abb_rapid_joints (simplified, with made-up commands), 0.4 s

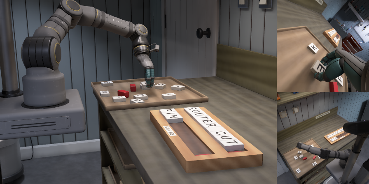R joints -72 60 -54 74 13 82 115, 452 217 53, 0 0 -100, 1 -100 0, 29, tips 13 18 105, 18 59 106, 3 60 105. Torso joints 518. Base. Camera 99 -1239 369, 20 95 -23, 98 -21 -3
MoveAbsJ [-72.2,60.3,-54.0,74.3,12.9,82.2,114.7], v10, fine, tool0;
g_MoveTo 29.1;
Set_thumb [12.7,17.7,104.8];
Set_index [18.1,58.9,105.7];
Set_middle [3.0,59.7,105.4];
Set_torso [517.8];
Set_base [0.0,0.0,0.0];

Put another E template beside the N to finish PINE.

MoveAbsJ [-75.2,47.6,-57.4,95.1,1.8,56.3,91.6], v300, fine, tool0;
g_MoveTo 14.5;
Set_thumb [13.7,32.0,101.9];
Set_index [17.7,49.0,103.5];
Set_middle [3.1,54.9,104.2];
Set_base [0.0,0.2,0.0];
